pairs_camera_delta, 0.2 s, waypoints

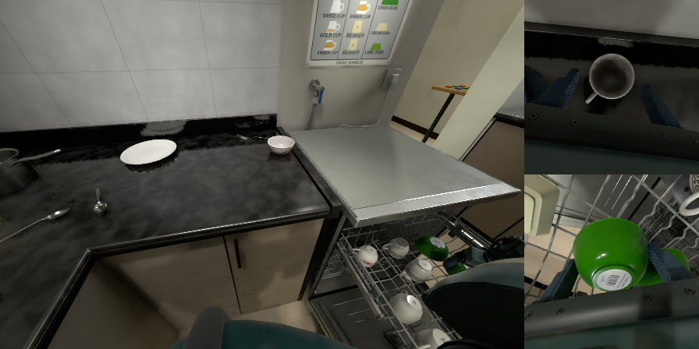R 703 338 599, 11 68 72, -84 -32 43, 98. L -889 224 190, -49 72 49, -6 -59 80, 89. Base. Head -14 37. Camera 1225, 0 -80 -60

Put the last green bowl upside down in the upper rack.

R: position x=+1 y=+12 z=+9 rotation rx=+0.0 ry=+0.1 rz=-0.1 grip=-2 | L: position x=-13 y=+16 z=+12 rotation rx=+0.0 ry=-0.1 rz=+0.1 | base forward=+0 left=+0 turn_left=+0.0 | head pan=+0.1 tilt=+0.0
